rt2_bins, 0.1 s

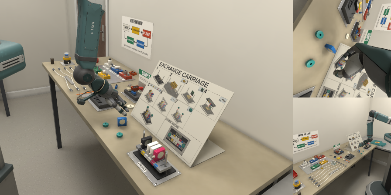R 333 -370 88, -14 -73 -66, 97 3 -23, 28, tips 15 17 124, 15 76 125, 6 44 74. Base. Camera -479 -528 541, 90 8 -42, 12 -99 7

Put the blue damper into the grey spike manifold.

0 133 132 122 129 129 135 182 128 128 128 128 128 128 128 128 128 128 128 128
